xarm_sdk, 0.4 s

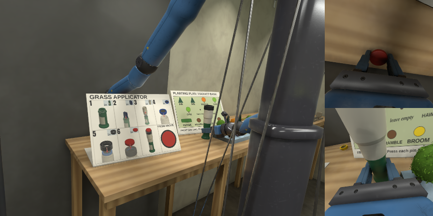R 488 -57 51, 85 43 -31, 45 -89 1, 41. L 505 512 20, 4 2 -100, -46 89 0, 48. Base. Camera -559 440 372, 96 -19 -18, -18 -98 7
right.set_servo_cartesian([487.7, -56.6, 51.4, 177.8, -72.0, 29.1])
right.set_gripper_position(372)
left.set_servo_cartesian([505.4, 512.0, 19.7, -180.0, 2.6, -152.7])
left.set_gripper_position(438)
base.move(0.0, 0.0, 0.0)

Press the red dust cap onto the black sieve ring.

right.set_servo_cartesian([487.7, -56.3, 51.2, 177.7, -71.9, 29.2])
right.set_gripper_position(283)
left.set_servo_cartesian([505.7, 512.1, 28.3, -179.9, 2.6, -152.7])
left.set_gripper_position(349)
base.move(0.1, 0.1, 0.0)
